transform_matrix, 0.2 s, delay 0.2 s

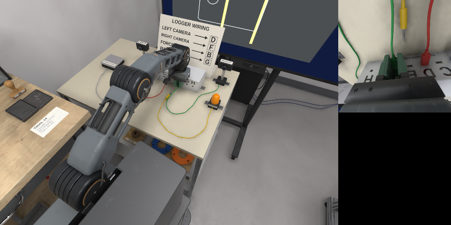R 112 -612 52, 0 -1 -100, 99 11 0, 16. Base. Camera -237 -29 706, 35 -49 -80, -83 -56 -3
matrix: -0.108 0.994 0.002 0.112 0.994 0.108 -0.010 -0.612 -0.010 0.001 -1.000 0.052; gripper: 0.016
base: 0.000 0.000 0.000

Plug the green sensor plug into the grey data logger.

matrix: -0.106 0.994 0.001 0.112 0.994 0.106 -0.006 -0.611 -0.006 0.001 -1.000 0.052; gripper: 0.031
